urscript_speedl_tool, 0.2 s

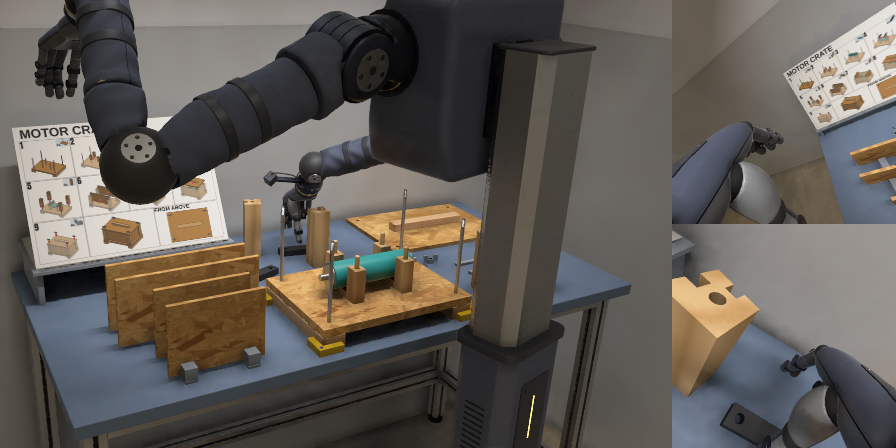R -79 687 1787, 0 100 0, -36 0 93, 90, tips 15 -6 125, 24 98 127, 6 99 125, -10 40 66, -22 39 60. L -385 243 1180, 0 100 0, 69 0 -72, 96, tips 15 12 123, 21 -106 124, 4 -106 125, -13 -107 122, -28 -104 102. Base. Camera 737, 2 35 94, 100 -4 0

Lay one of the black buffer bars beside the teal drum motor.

speedl(in_tool([-0.003, 0.000, 0.068, 0.00, 0.00, 0.00]), a=5) # right
rq_move(16) # right
set_thumb([0.000, 0.000, 0.000]) # right
set_index([0.000, 0.000, 0.000]) # right
set_middle([0.000, 0.000, 0.000]) # right
set_ring([0.000, 0.000, 0.000]) # right
set_little([0.000, 0.000, 0.000]) # right
speedl(in_tool([0.000, 0.000, 0.000, 0.00, 0.00, 0.00]), a=5) # left
rq_move(0) # left
set_thumb([0.000, 0.000, 0.000]) # left
set_index([0.000, 0.000, 0.000]) # left
set_middle([0.000, 0.000, 0.000]) # left
set_ring([0.000, 0.000, 0.000]) # left
set_little([0.000, 0.000, 0.000]) # left
set_base([0.000, 0.000, 0.00])
